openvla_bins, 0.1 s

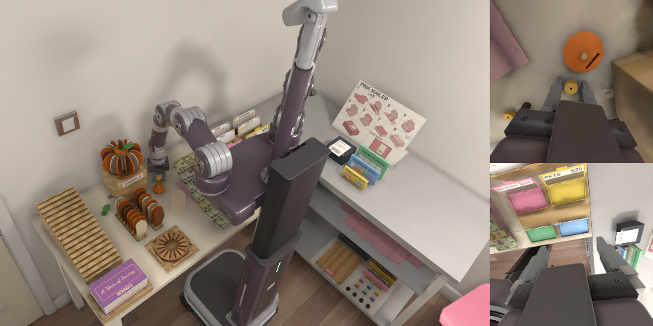R 218 -259 1785, -14 69 71, 71 -43 55, 94. L -405 72 1851, -13 69 71, -96 9 -26, 35. Base. Camera 1434, 13 -69 -71

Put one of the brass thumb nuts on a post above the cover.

128 128 128 128 128 128 255 128 128 127 128 128 128 0 128 128 128
